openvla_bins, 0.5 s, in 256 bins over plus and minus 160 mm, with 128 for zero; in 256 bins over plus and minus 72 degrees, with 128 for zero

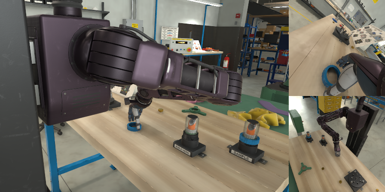R -41 112 854, -4 96 29, -39 -28 88, 75, tips 13 -4 105, 17 83 105, 3 83 105, -11 83 102, -23 81 89. Base. Camera 380, 4 -96 -29

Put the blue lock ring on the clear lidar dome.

127 131 128 128 128 128 221 128 133 128 128 123 128 128 123 128 128 124 128 128 125 129 128 128 128
